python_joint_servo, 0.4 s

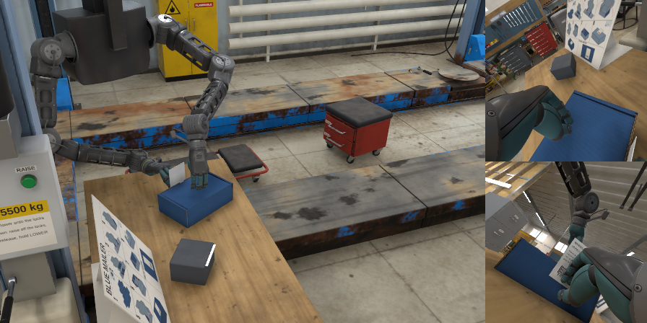R joints 14 23 -74 89 -78 -64 111, 469 -16 866, 79 7 -61, 61 4 79, 17, tips 15 32 125, 21 61 125, 4 66 127, -12 62 121. L joints 68 19 -90 76 55 -52 44, 595 -11 934, -16 -2 -99, -91 40 14, 0, tips 14 -41 123, 22 -54 126, 4 -53 125, -13 -54 122. Torso joints 468. Base. Camera 1798 -810 1879, -65 56 -51, 65 76 1
right.servo_j([0.236, 0.394, -1.292, 1.547, -1.364, -1.123, 1.930])
right.gripper.move(0.017)
right.move_thumb(0.015, 0.032, 0.125)
right.move_index(0.021, 0.061, 0.125)
right.move_middle(0.004, 0.066, 0.127)
right.move_ring(-0.012, 0.062, 0.121)
left.servo_j([1.189, 0.334, -1.575, 1.320, 0.960, -0.912, 0.769])
left.gripper.move(0.000)
left.move_thumb(0.014, -0.041, 0.123)
left.move_index(0.022, -0.054, 0.126)
left.move_middle(0.004, -0.053, 0.125)
left.move_ring(-0.013, -0.054, 0.122)
torso.move(0.468)
base.move(0.000, 0.000, 0.000)

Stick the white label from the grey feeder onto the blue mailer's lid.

right.servo_j([0.237, 0.395, -1.293, 1.547, -1.363, -1.123, 1.930])
right.gripper.move(0.015)
right.move_thumb(0.015, 0.032, 0.124)
right.move_index(0.021, 0.062, 0.125)
right.move_middle(0.004, 0.061, 0.125)
left.servo_j([1.208, 0.366, -1.556, 1.427, 0.892, -1.013, 0.942])
left.gripper.move(0.021)
left.move_thumb(0.014, -0.027, 0.124)
left.move_index(0.022, -0.066, 0.126)
left.move_middle(0.004, -0.066, 0.125)
left.move_ring(-0.013, -0.066, 0.122)
